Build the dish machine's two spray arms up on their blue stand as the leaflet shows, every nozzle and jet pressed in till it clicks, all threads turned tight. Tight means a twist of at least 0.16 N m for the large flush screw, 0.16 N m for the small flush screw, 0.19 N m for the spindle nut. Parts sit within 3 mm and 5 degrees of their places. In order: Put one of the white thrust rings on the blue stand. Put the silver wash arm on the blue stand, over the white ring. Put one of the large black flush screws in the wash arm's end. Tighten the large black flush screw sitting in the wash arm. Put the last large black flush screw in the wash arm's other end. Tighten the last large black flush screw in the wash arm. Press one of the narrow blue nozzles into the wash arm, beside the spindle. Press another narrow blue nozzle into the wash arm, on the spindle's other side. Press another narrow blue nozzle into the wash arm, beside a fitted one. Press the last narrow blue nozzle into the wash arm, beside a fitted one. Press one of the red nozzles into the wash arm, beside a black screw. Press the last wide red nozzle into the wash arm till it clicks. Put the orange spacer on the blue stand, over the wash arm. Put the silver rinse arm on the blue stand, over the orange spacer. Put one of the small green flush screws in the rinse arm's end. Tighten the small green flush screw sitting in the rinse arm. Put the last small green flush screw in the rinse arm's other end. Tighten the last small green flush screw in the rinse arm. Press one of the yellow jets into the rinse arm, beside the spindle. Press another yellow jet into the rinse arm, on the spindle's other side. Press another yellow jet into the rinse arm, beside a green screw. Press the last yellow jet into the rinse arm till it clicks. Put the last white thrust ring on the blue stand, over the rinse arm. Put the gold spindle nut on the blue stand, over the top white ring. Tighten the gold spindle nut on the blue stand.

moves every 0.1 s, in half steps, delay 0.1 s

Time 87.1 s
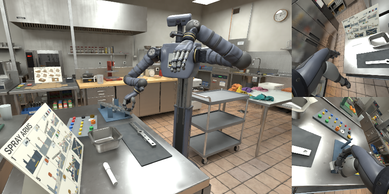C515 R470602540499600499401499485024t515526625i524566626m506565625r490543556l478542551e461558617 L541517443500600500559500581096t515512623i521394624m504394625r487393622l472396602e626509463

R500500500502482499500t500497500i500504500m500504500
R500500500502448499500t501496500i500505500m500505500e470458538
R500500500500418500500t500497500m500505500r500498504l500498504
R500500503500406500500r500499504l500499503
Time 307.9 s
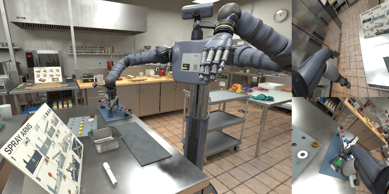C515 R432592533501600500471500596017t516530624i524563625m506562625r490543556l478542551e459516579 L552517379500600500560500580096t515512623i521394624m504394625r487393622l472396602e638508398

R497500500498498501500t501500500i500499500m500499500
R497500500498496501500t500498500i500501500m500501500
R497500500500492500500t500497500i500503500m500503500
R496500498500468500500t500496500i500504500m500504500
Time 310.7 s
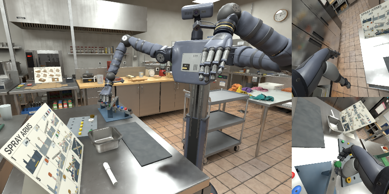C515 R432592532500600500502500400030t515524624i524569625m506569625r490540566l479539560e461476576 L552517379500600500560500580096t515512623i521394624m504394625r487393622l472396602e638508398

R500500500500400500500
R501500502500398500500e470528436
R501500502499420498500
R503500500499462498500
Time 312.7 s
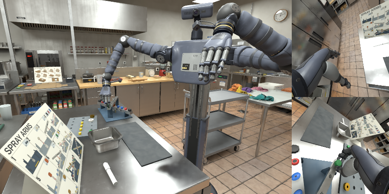C515 R432592533500600500487500401016t514531624i524563625m506560624r490540561l479540555e463476581 L552517380500600500560500580096t515512623i521394624m504394625r487393622l472396602e638508398

R499498496500542500500t503514496i499493498m500497499l500500498
R499498496501538502500t504513497i499494499m500498500r500501497l500500498
R499498496501538502500t504512497i499495499m500499500l500501498
R500498497500534500500t504511497i499496499
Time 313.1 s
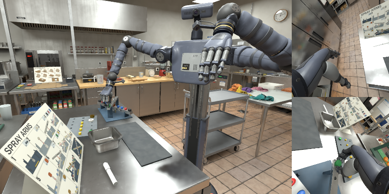C515 R432592533500600500457500410017t513529624i524562625m506560624r491541558l479540552e467479590 L552517379500600500560500580096t515512623i521394624m504394625r487393622l472396602e638508398

R500500497500530500500t504510498i499497499m500499500r499501498
R501500494500526500500t504508498i499497499m501500500l500501499
R501500494500524500500r499501499l500501500
R501500494500524500500t504508498r500501500
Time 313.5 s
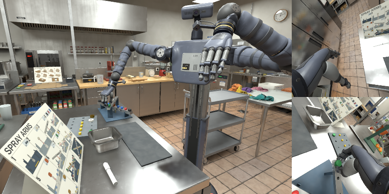C515 R432592533501600500441501419018t513529624i524563625m506561625r490542556l478541551e473487600 L552517379500600500560500580096t515512623i521394624m504394625r487393622l472396602e638508398

R501500494500526500500i500498499r500501501
R501500494500526500500i500497499
R501500494500524500500t504510498m499498499
R499500496500540500500t505512497i499496499r500500499
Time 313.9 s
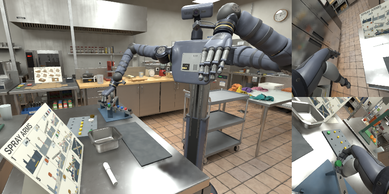C515 R432592533501600500425501433018t513529624i524563625m506561625r490543557l478542551e474491603 L552517379500600500560500580096t515512623i521394624m504394625r487393622l472396602e638508398

R499500496500572500500m500497499e489524491
R498500494501596502500t505512497
R498500494500604503500r500501499
R498500494500604503500
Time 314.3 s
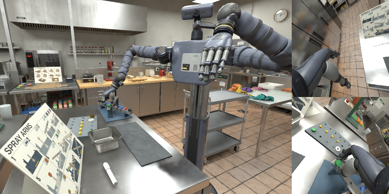C515 R432592533501600500400501492018t514529624i524563625m506561625r490543556l478542551e470497600 L552517379500600500560500580096t515512623i521394624m504394625r487393622l472396602e638508398

R498500494500604500500
R498500494502604499500
R497500495502606499500
R497500495503606500500
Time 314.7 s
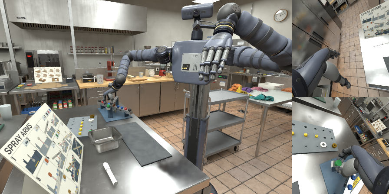C515 R432592533501600499418501557018t514530624i524563625m506561625r490543556l478542551e463509588 L552517379500600500560500580096t515512623i521394624m504394625r487393622l472396602e638508398

R498500497501606502500e472538439
R498500497500586500500
R496500498500544500500t505509498
hold
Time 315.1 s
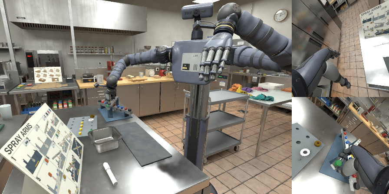C515 R432592533500600500471500596017t514530624i524564625m506562625r490543556l478542551e459515579 L552517379500600500560500580096t515512623i521394624m504394625r487393622l472396602e638508398

hold
R496500498500500500500m499496498
Rt502505499i499497499m500498499
R496500498500498500500t500501500i500499500m501500500
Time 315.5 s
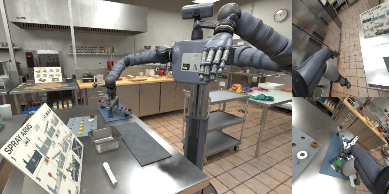C515 R432592533501600500473500596018t515530624i524564625m506562625r490543556l478542551e459515579 L552517379500600500560500580096t515512623i521394624m504394625r487393622l472396602e638508398

R496500498500496500500t500498500i500501500m501502500
R496500498500492500500t500497500i500502500m500503500
R496500501498472501500t500496500i500504500m500504500
R496500501498434501500t500496500i500504500m500503500
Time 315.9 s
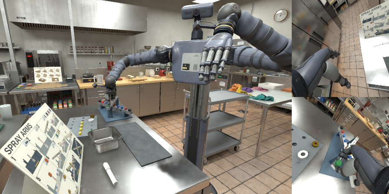C515 R432592532501600500467500594023t515528624i524566625m507565625r490543556l478542551e459515580 L552517379500600500560500580096t515512623i521394624m504394625r487393622l472396602e638508398

R498500501500406500500i500502500m500502500
R501498502500396500500i500501500m500503500r500498503l500498502
R501498502498396501500r500499503l500499503
R500500500498396501500r500498507l501498506
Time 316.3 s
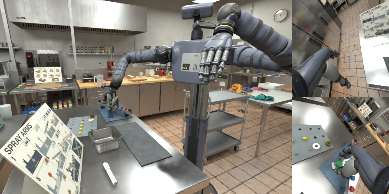C515 R432592532501600500414501552029t515525624i524569626m507568625r490542557l478541552e465506592 L552517379500600500560500580096t515512623i521394624m504394625r487393622l472396602e638508398

R502500499498394501500r500500504
R502500499498394501500r500499503l500500503e543446551
R500500500500396500500r500500502l500500502
R500498500499400498500l500500502
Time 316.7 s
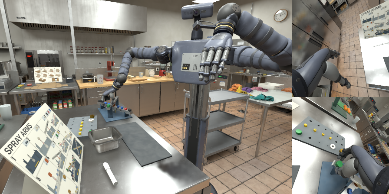C515 R432593532500600500403501475030t515525624i524569626m507569625r490541562l478540557e472495602 L552517379500600500560500580096t515512623i521394624m504394625r487393622l472396602e638508398

R501500504499412498500r500500502
R497498502498442501500r500500502
R497498500497468502500
R497498500497480500500r500499501
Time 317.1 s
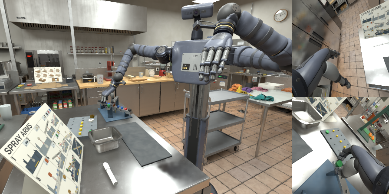C515 R432592532500600501430501428030t515525624i524569626m507569625r490541565l479540559e474490602 L552517379500600500560500580096t515512623i521394624m504394625r487393622l472396602e638508398

R498500501499482498500r500499501
R501500502500482500500
R501500502500480500500
R498498501500480500500
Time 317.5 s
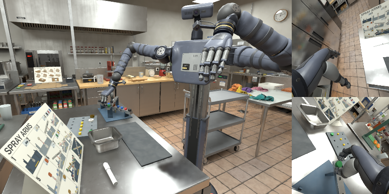C515 R432592532500600500442500419030t515525624i524569626m507569625r490540566l479540559e472486599 L552517379500600500560500580096t515512623i521394624m504394625r487393622l472396602e638508398

R498500501500482500500
R497500500498482501500
R502500499500480500500
R500498500500468500500
